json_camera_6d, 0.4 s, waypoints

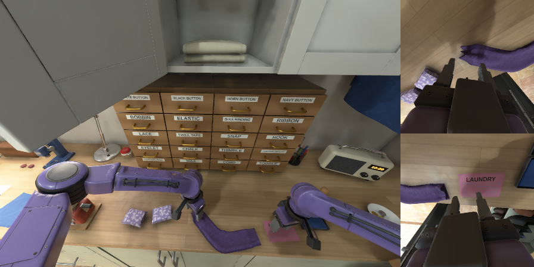R 309 363 523, -7 80 59, 98 -5 19, 41. L -27 341 586, 3 82 58, 71 39 -59, 57. Base. Head -2 37. Camera 1458, 0 -80 -60
{"right": {"position": [0.309, 0.363, 0.523], "rotation": [-0.184, -0.592, 0.785, 0.980, -0.051, 0.191], "gripper": 0.041}, "left": {"position": [-0.027, 0.341, 0.586], "rotation": [0.707, -0.428, 0.563, 0.706, 0.388, -0.592], "gripper": 0.057}, "base": [0.000, 0.000, 0.000], "head": [-0.036, 0.646]}

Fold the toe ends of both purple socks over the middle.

{"right": {"position": [0.309, 0.363, 0.523], "rotation": [-0.184, -0.592, 0.785, 0.980, -0.051, 0.191], "gripper": 0.041}, "left": {"position": [-0.017, 0.370, 0.616], "rotation": [0.734, -0.411, 0.541, 0.678, 0.405, -0.613], "gripper": 0.046}, "base": [0.000, 0.000, 0.000], "head": [-0.036, 0.643]}
